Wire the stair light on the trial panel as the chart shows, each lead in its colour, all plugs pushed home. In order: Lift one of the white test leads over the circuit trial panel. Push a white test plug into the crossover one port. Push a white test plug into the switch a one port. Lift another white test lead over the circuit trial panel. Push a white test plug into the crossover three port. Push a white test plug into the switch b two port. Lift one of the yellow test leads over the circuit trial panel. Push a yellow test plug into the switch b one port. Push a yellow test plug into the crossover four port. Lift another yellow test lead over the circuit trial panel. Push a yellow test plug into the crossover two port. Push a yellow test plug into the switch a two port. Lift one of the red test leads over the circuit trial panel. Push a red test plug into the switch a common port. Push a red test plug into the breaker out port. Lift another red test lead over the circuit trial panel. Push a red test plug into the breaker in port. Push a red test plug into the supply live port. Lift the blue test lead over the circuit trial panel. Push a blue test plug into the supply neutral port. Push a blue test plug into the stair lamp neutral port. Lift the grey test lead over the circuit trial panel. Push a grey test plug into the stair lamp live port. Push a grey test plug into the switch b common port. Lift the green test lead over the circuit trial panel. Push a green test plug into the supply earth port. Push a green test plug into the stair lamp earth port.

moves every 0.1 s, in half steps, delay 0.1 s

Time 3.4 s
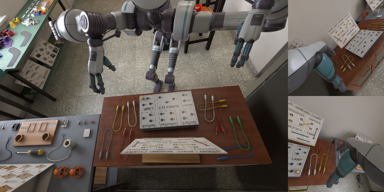C560 R430627345500600500466500406119t521486652i530630654m506630655e351609437 L585623364499600500533501594119t521514652i530370654m506370654e666644437

hold
Li499500500m500502500
Li497500500m500524498
Li494500500m500554482
Li493500499m502566454
Lm503546449
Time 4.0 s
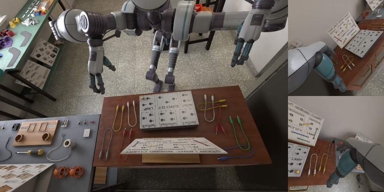C560 R430627345500600500466500406119t521486652i530630654m506630655e351609437 L585623364499600500533501594108t521514652i527370653m505399650e666644437

Lm502519465
Lm501505486
Lm500502492
Lm500500494
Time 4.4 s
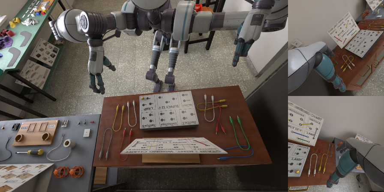C560 R430627345500600500466500406119t521486652i530630654m506630655e351609437 L585623364499600500533501594083t521514652i522374654m508445599e666644437

Ri499500500m500498500
Ri497500500m500476498
Ri494500500m501446482
Ri493500499m502434454
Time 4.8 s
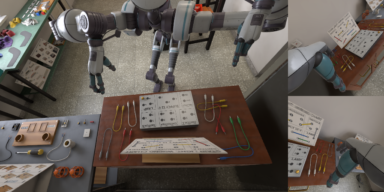C560 R430627345500600500466500406119t521486652i529630654m506623654e351609437 L585623364499600500533501594083t521514652i522374654m508445593e666644437

Rm502454449
Rm502481465
Rm501495486
Rm500498492
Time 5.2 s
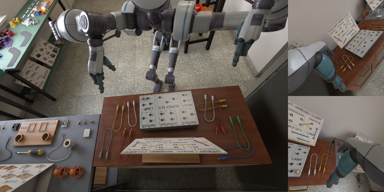C560 R430627345500600500466500406084t521486652i522626654m508556602e351609437 L585623364499600500533501594083t521514652i522374654m508445593e666644437

Rm500500494
R500496500m500500496e501504496 L500496500
R500486502e502514486 L500488502e498500488
R502474502e505516480 L500476502e497494479
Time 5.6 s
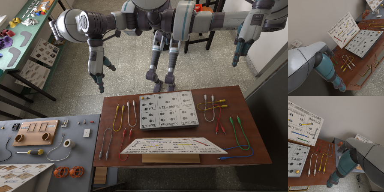C560 R430627345500600500466500406083t521486652i522626654m508555593e351610436 L585623364499600500533501594083t521514652i522374654m508445593e666643437

R500464500e507510479 L500464500e495486477
R500456500e509502479 L500456500500500500500e495474477
R500448500e510488483 L500450502e495466481
R502452502e510484487 L500454502e496462487
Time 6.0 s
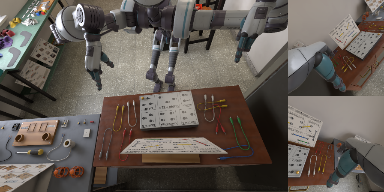C560 R430619345501600499466500406083t521486652i522626654m508554593e353612432 L585616365499600499533501594083t521514652i522374654m508445593e665641432

R500464500500500502500e507484491 L500462500e499468492
R500468500e507484493 L500468500e497472494
R500470498e505482495 L500470500e499474496
R502462500e507478495 L500464500e499468496
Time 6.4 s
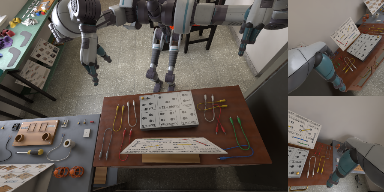C560 R430611346500600499466499406083t521486652i522626654m508554593e355608430 L585608365499600499533501594083t521514652i522374654m508445593e665634430

R500460500e507478495 L500460500e499464496
R500466500e505482495 L500464500e499468496
R500466500e505480497 L500464500e500468498
R500464500e506476497 L500462500e500466500
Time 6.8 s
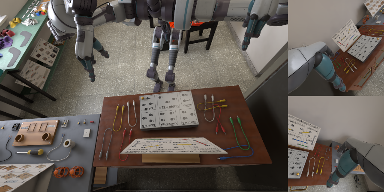C560 R430603346500600499466499406083t521486652i522626654m508554593e356604429 L585600365499600499533501594083t521514652i522374654m508445593e665627429

R500462500e506476497 L500464500e498468498
R500464500e506480497 L500466500e498470498
R500466500498500500500e506480497 L500466500e500468500
R500462500e506476497 L500462500e500464500
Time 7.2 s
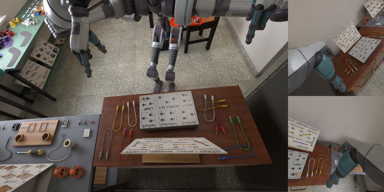C560 R430596346500600499466499406083t521486652i522626654m508554593e357599428 L585592365499600499533501594083t521514652i522374654m508445593e665620429

R500460500e509474495 L498460500e498462498
R500460500e509474495 L498460500e498464498
R500460500e511474495 L500458500e500460500
R500456500e513472494 L500456500e500456502
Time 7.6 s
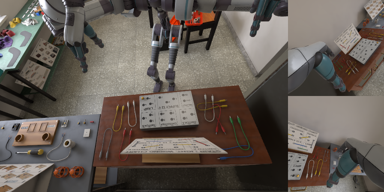C560 R430588346500600499467499406083t521486652i522626654m508554593e359594427 L585584365499600499533501594083t521514652i522374654m508445593e664612428

R500460500e513476494 L500458498e500458502
R500470498502500500500e513484494 L500466498e500466502
R500484498e513494496 L500480498e501476504
R499496496e511508493 L498494498e500490500
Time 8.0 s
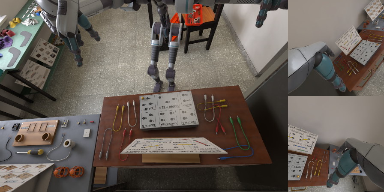C560 R430579346500600499467499406083t521486652i522626654m508554593e361589426 L585576365499600499533501594083t521514652i522374654m508445593e664603428

R500504498e507512493 L498502498
R500506498
R500492500500500500500 L500496500500500500500
hold
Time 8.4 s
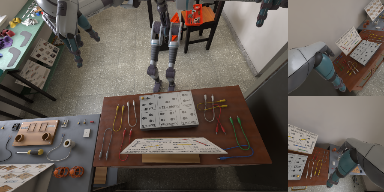C560 R430580345500600500466500406083t521486652i522626654m508554593e363591425 L585576364499600499533501594083t521514652i522374654m508445593e664603428

hold
L500498500 B500499507
B501496521
B502493539
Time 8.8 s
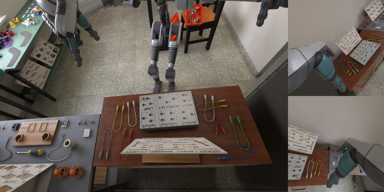C560 R430579345500600500467500406083t521486652i522626654m508554593e363591425 L586575365499600500533500595083t521514652i522374654m508445593e665602429

B503490554
B504488564
B504486569
B504487569
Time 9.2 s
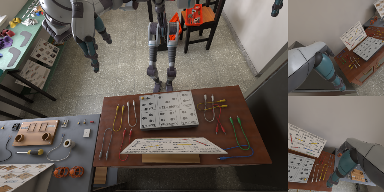C560 R450579336500600500480500402083t521486652i522626654m508554593e372591405 L600575377499600500519500598083t521514652i522374654m508445593e670602452

B503488564
B503490554
B502492540
R500500500 B501496522
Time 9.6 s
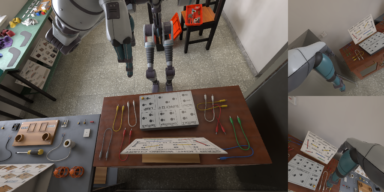C560 R476579328500600500499500400083t521486652i522626654m508554593e387591382 L617575397499600499501501600083t521514652i522374654m508445593e671602483

hold
hold
hold
hold
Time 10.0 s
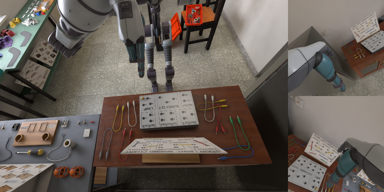C560 R482579327500600500502500400083t521486652i522626654m508554593e390591378 L619575401499600499497501600083t521514652i522374654m508445593e670602489

hold
E498499
E481492
E452480
E421468
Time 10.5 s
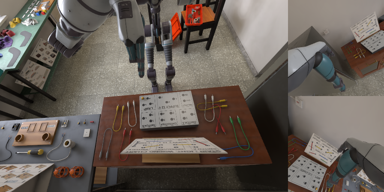C560 R482579327500600500503500400083t521486652i522626654m508554593e390591378 L620575401499600499497501600083t521514652i522374654m508445593e671602489

R500500500 E404461
E409463
E435474
hold
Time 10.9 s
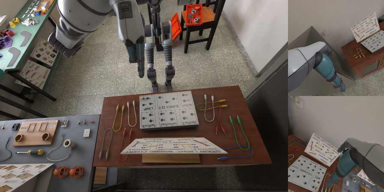C560 R482579327500600500503500400083t521486652i522626654m508554593e390591378 L620575401499600499497501600083t521514652i522374654m508445593e671602489

hold
hold
hold
hold
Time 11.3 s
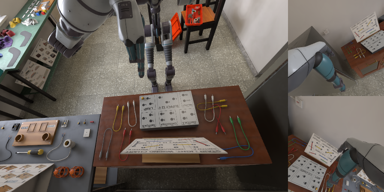C560 R482579327500600500503500400083t521486652i522626654m508554593e390591378 L620575401499600499497501600083t521514652i522374654m508445593e671602489

hold
L482514488498494508500t500499500i500501500
L465528473494488516500t500496501i500505500
L447544459492484522500t500493501i500507500
L435550453489480528500t500491501i499506499
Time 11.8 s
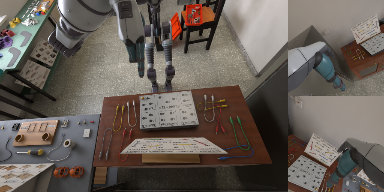C560 R482579327500600500503500400083t521486652i522626654m508554593e390591378 L616578398494600498493502600079t522512652i522380656m508445593e670603489

L429558446489476530500t500490500i500506498
L429560442489474528500t500489500i500507499
L433564438491474524500t500489500i500508500
L435566435494472522500t500489500i500510496
